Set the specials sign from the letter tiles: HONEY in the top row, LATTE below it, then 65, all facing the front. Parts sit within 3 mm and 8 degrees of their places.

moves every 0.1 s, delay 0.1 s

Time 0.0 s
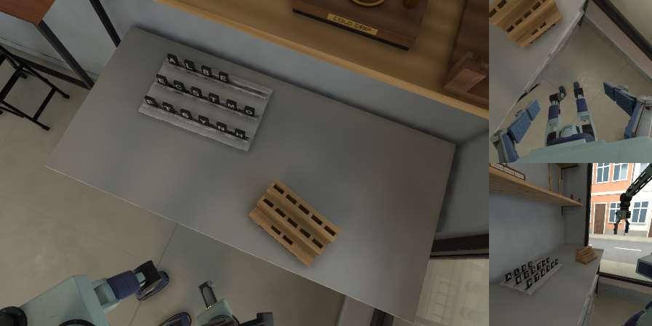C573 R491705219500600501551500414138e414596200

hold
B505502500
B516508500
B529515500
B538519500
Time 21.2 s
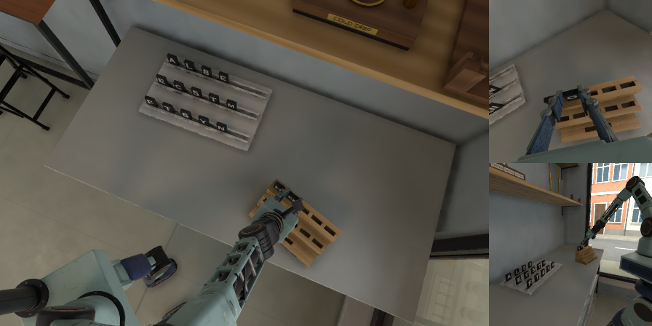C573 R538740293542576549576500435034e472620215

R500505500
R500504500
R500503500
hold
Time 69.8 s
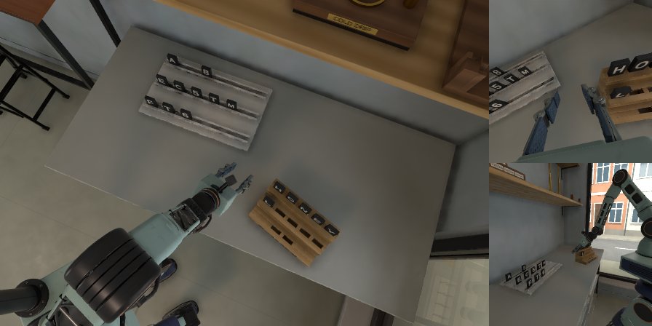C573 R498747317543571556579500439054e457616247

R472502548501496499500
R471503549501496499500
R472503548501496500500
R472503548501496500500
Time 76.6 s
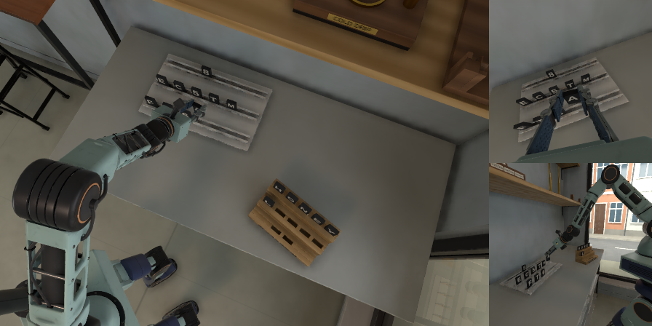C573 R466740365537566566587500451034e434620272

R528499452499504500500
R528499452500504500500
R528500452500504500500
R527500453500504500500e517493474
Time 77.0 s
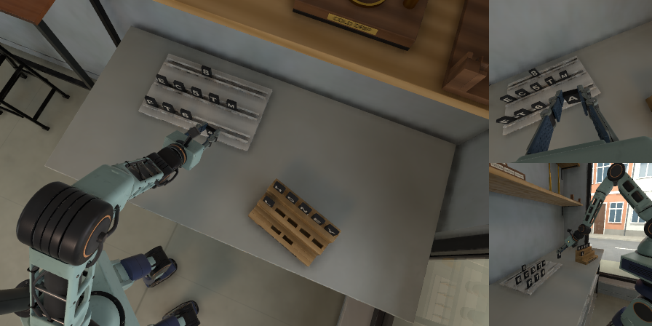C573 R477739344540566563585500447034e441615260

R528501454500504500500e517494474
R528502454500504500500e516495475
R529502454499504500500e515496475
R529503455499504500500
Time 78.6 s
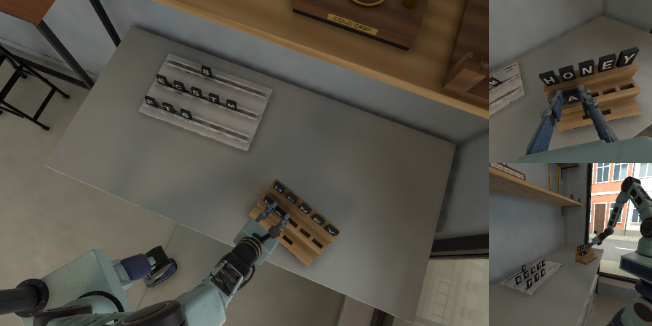C573 R529749284549566557576500435034e471620223

R501502502
hold
hold
hold
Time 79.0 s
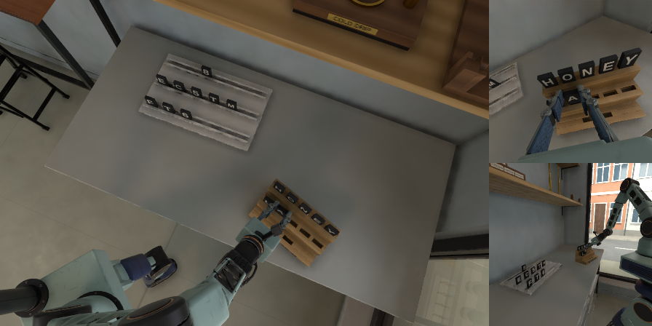C573 R530750285549566556575500434034e472621224

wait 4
R501500500
R501501499
R501503499
R500504500
R500505500
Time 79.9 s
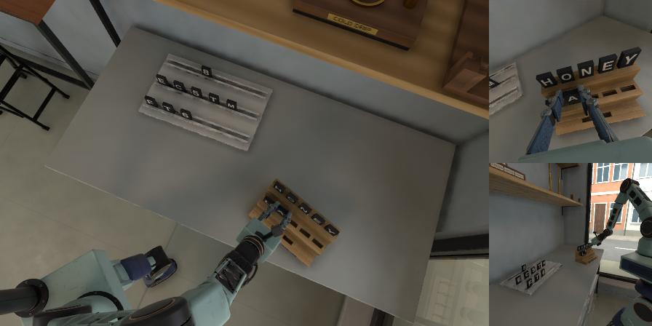C573 R530751284549566556575500434034e473622224

R500505500
R500506500
R500506500
R500505500
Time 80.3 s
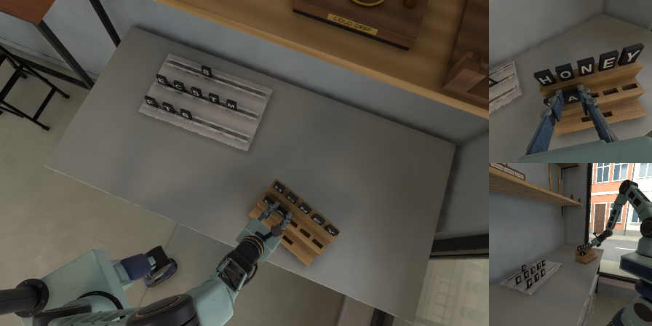C573 R530753284549566556575500434034e474623225

R500505500
R500504500
R500503500
hold
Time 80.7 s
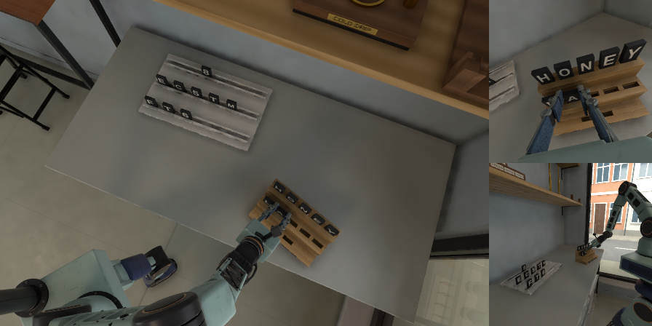C573 R530755284549566556575500434034e476625225

hold
R500500500500500500510
R500500500500500500504
hold
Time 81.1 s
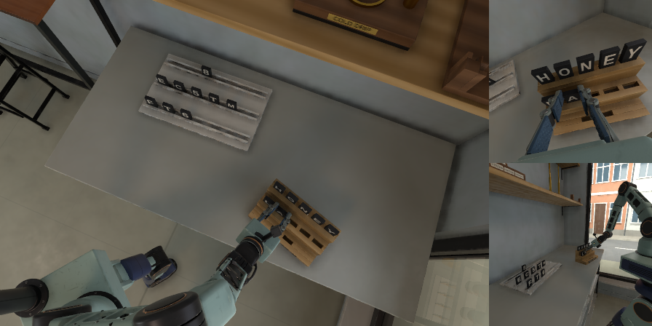C573 R530755284550566556575500434040e476625225

hold
hold
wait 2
R497496497
R494492494
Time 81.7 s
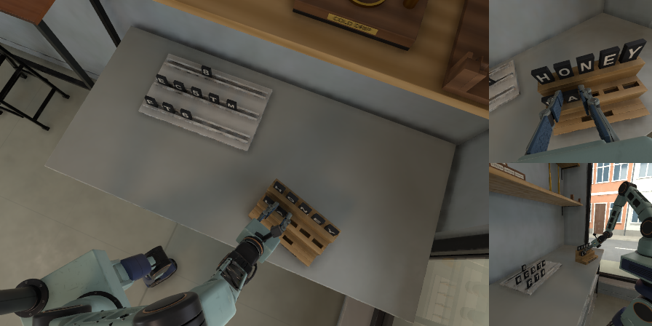C573 R530755284550566556575500434039e476625225

R489488494
R486487498500499501515
R481487511499498501500
R477489525
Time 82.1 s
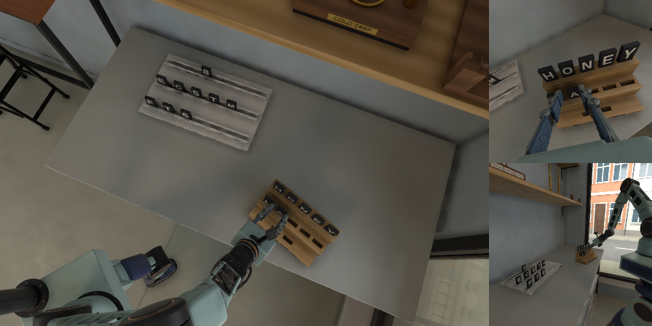C573 R526750283549566557576500435040e472621224

R474494538499497500500
R474497545498496501500
R475498549498496501500
R476499550498495501500
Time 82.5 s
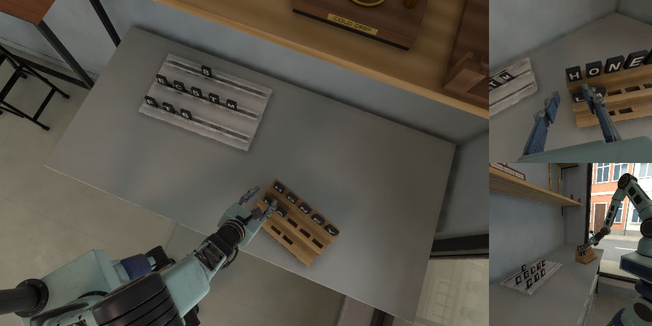C573 R516747297546568557578499438053e465617233

R477500549499495501500
R477501549499495501500
R477502550498495501500
R479503550498494501500
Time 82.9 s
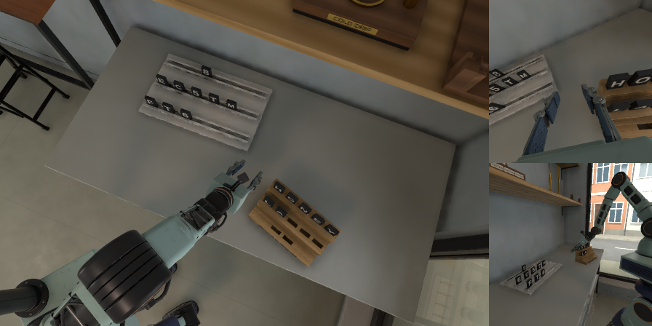C573 R505747319541570559583499444054e460618247

R479504550498494501500
R479504550498494501500
R478504550498495501500
R479505550499495501500
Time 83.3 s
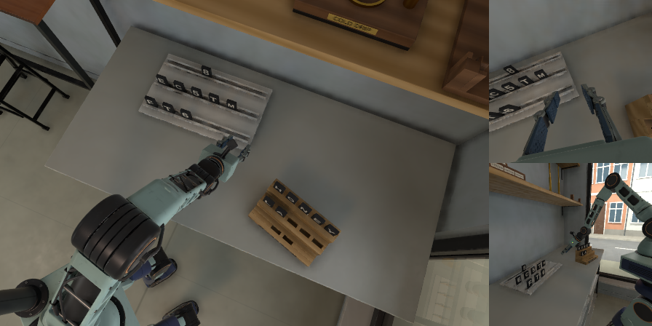C573 R496749341534572560587499451054e455622260

R479506550499495501500
R480506550499495501500
R479507550499495501500
R480508549499496501500
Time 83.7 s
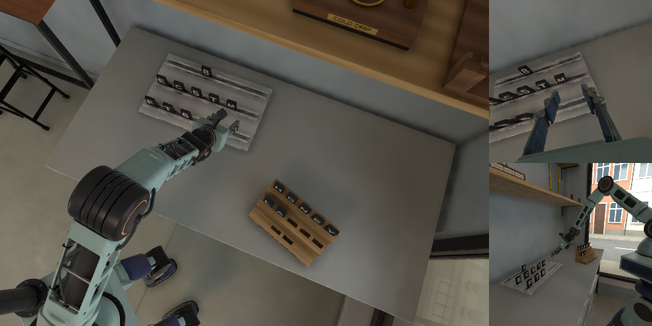C573 R487751363528574560591500458054e448628272

R480509547499496500500
R480510544499497500500
R483511536500498500500
R487511527500499500500
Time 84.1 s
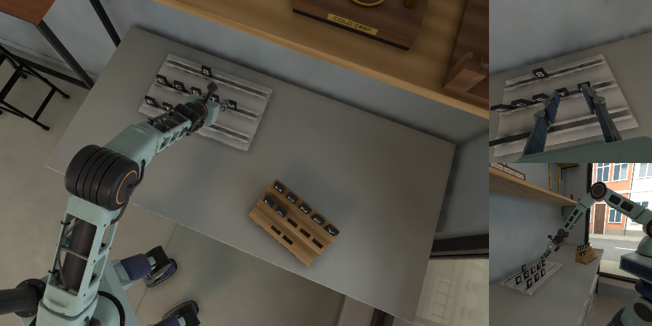C573 R479755384524576560593500463054e440639285

R492510515
R495508506
R498505501
R499503500
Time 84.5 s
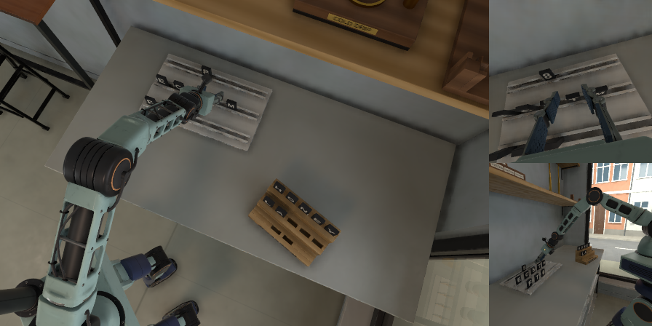C573 R474760392523577560593500464054e435645291

hold
R500501500
hold
hold
hold
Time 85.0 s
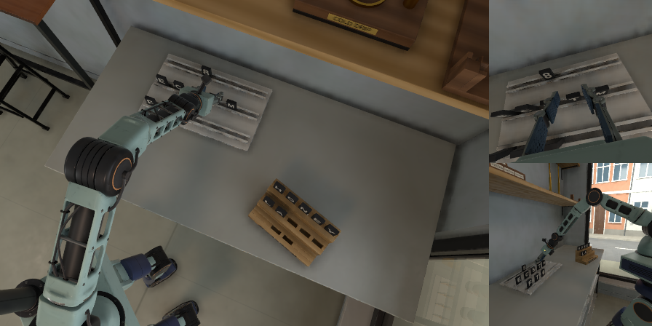C573 R474760392523576560593500464054e435646291

R501503499
R502507499500501500500
R502511499
R500512500
R500510500
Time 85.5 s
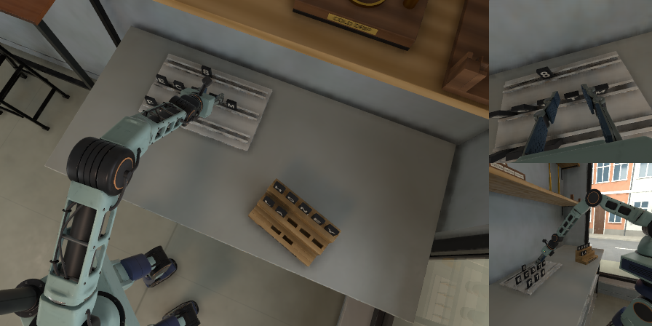C573 R475763392524576560593500463054e436648292

R500507500
hold
hold
R500500500500500500472
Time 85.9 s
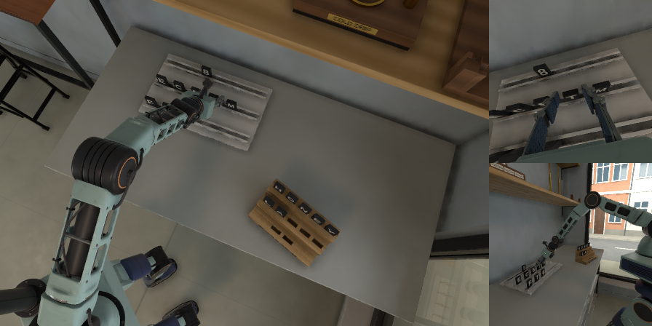C573 R475766392524576560593500463054e436650292

R500500500
hold
hold
hold
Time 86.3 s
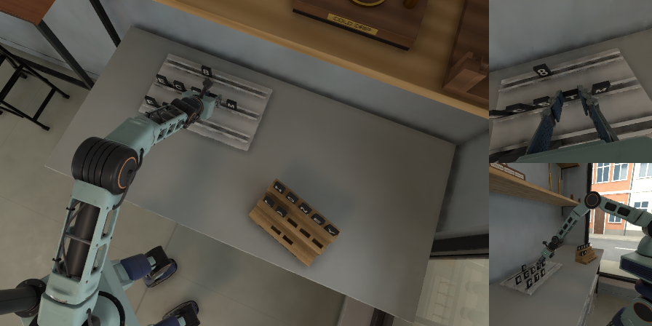C573 R475766392524576560593500463035e436650292

hold
hold
hold
R500494500
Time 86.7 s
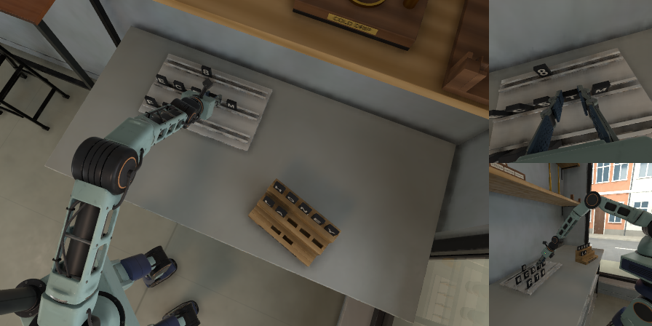C573 R475766392524576560593500463034e436650292

R500487499
R502478494
R504472486500501500500
R509469474500502500500
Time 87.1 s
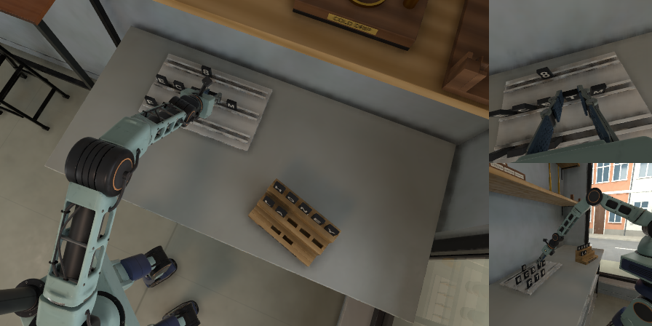C573 R475759390524576560593500463034e436645291

R513471463500502500500
R515475456500503500500
R517479454499503501500
R517483453499503501500
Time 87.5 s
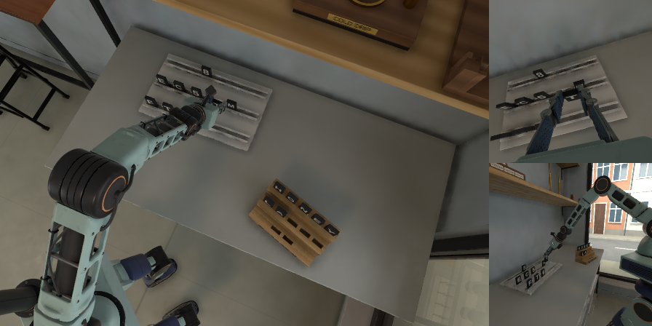C573 R480747374526576560591500459034e439631280

R518485452499504500500
R518487451500504500500
R518488451500504500500
R520489451499504500500
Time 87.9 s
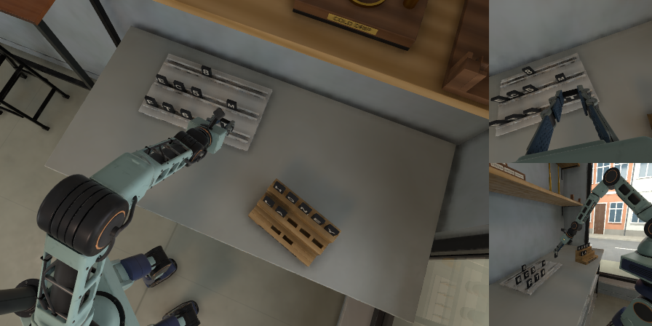C573 R488741353530576558589500454034e444619265

R520490451499504500500
R520492452500504501500
R521493451500505501500
R521494451499505500500
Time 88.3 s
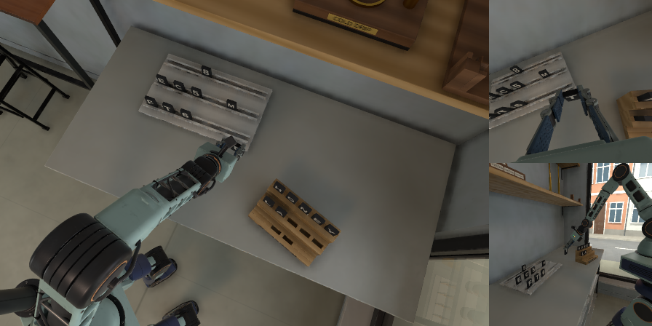C573 R496737331533576556586500449034e448612250

R521495452499504500500
R522496453500504500500
R523497453500505500500
R524499453500504500500
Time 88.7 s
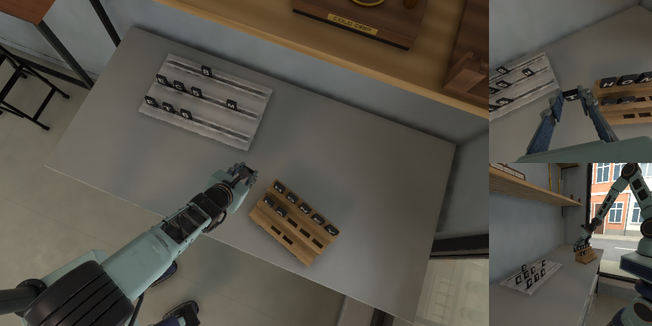C573 R506735310537576553582500443034e452608235

R525501453500504500500
R528503454500504500500
R528505456500504500500
R531508459500503500500
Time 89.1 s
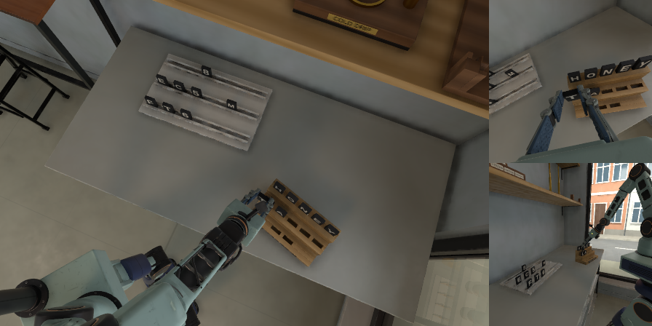C573 R517735290540576551579499438034e456608220

R534511462500503500500
R535516472500503500500
R534521483
R529522495
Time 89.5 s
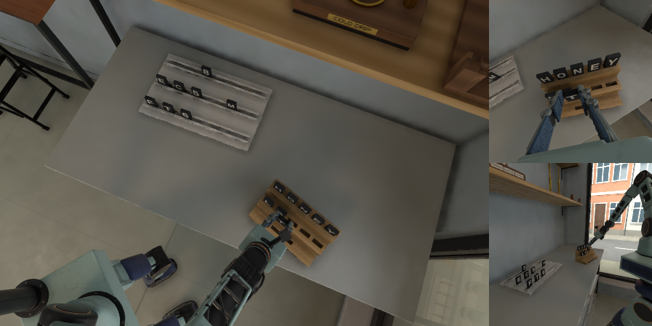C573 R531741275542576549576500435034e465614206

R522519504500501500500
R513513507
R507508506
R503504503
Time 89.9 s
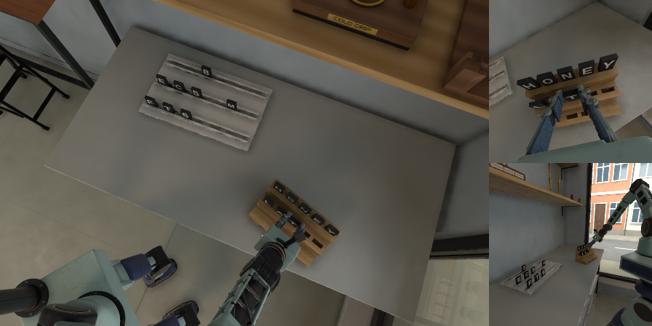C573 R540749276542576549576500435034e474623206

hold
R500501500
hold
hold
hold
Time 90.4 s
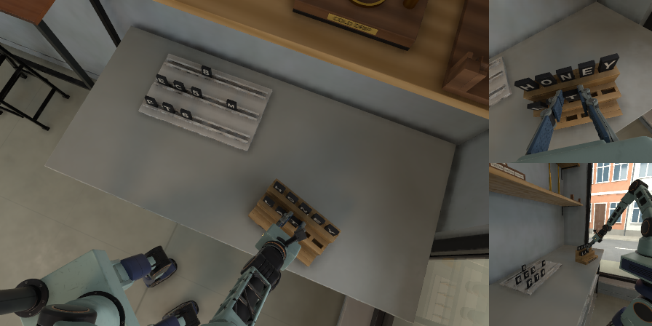C573 R540749277543576549576500435034e475624207

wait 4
R499501499
R499502499
R500504500
R500505500
R500505500
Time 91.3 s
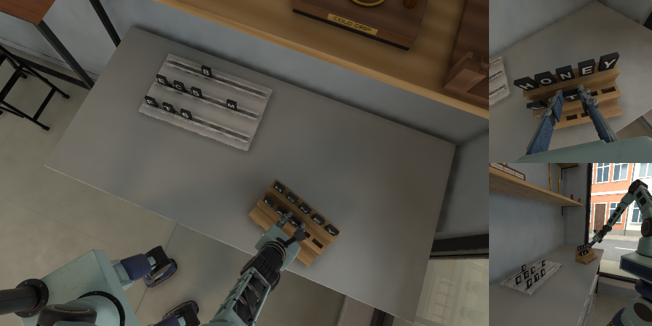C573 R540750276543576549576500435034e476624207

R500505500
R500506500
R500506500
R500505500
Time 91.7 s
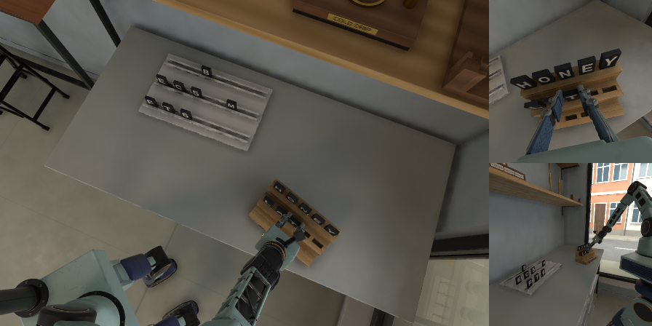C573 R540753276542576549576500435034e477626208

R500504500
R500503500
hold
hold
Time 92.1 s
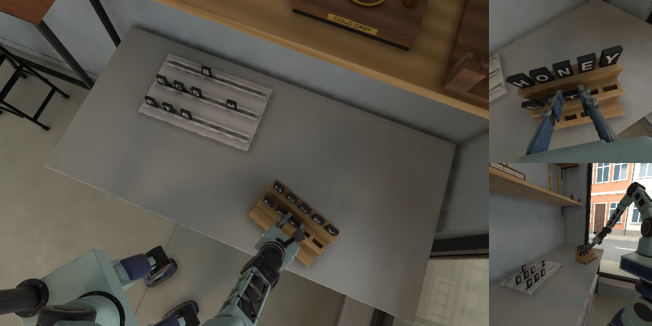C573 R540755276543576549576500434034e478627209

R500500500500500500510
R500500500500500500504
hold
hold
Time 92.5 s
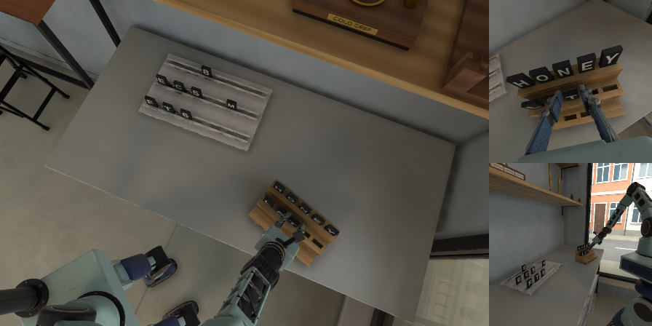C573 R540754276543576549575500434044e478626209

hold
hold
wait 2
R497496497
R494491495
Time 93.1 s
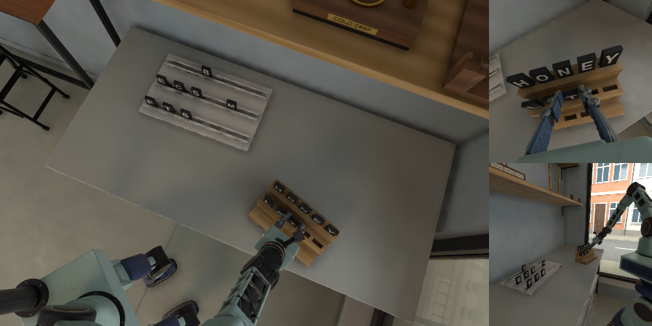C573 R540754276543576549576500435039e478627209

R491488496
R487489500500500500515
R478492510500499500500
R471493521500498500500
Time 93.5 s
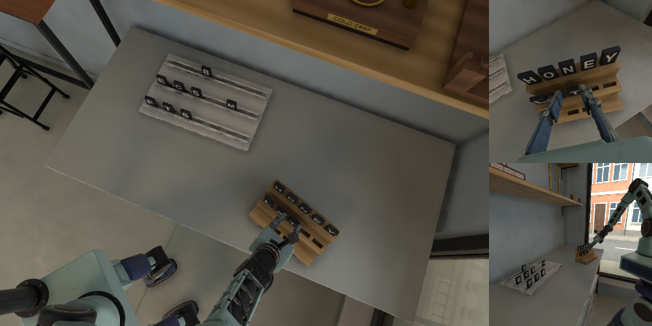C573 R535750276543576549576500435046e474622208

R465496531500498500500
R462498536500497500500
R461500538500497500500
R461501539500497500500
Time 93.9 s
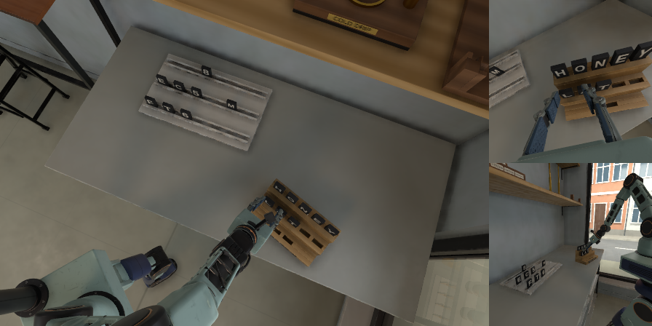C573 R519748290541576551578500438054e468617221

R461502539499496500500
R462502539499496500500
R462502540500496501500
R462502540500495500500e487502529
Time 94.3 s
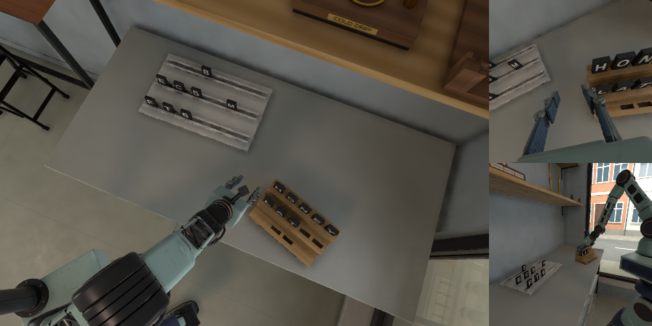C573 R503749307538576552581499442054e461615238

R463503540500495500500e486503528
R463504540500496500500
R462504541500496500500
R463503540500495500500
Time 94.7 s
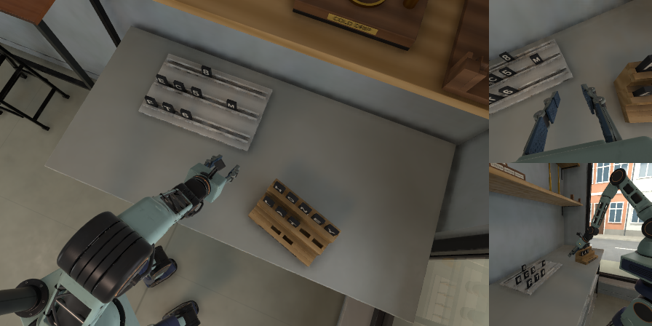C573 R487751325534576555585500447053e454616251

R463504540500495500500
R463504540500495500500
R463505540500496500500
R463505540501496500500
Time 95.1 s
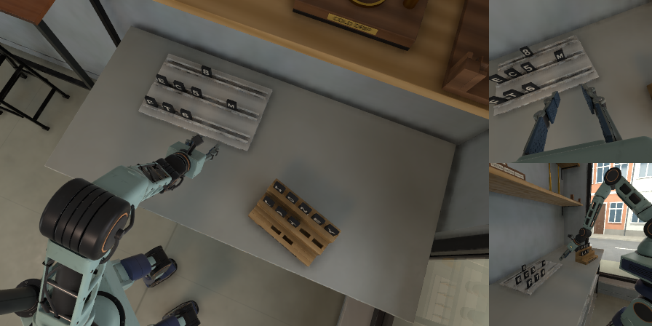C573 R470752343530576557589500454054e445619264

R463505540501496500500
R463505540500496500500
R463505541500496500500
R463506540500497500500
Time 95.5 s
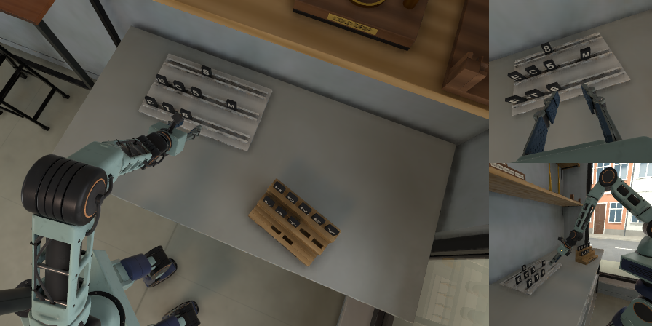C573 R454755360527576559591500459054e433624275

R464507538500497500500
R466506536
R471506531501498500500
R476506524
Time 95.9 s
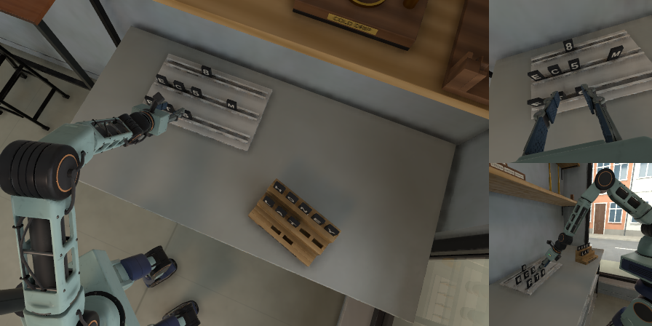C573 R439757377524576560593500462054e418630285

R485505514
R491504508500500500500
R496503503
R499502501
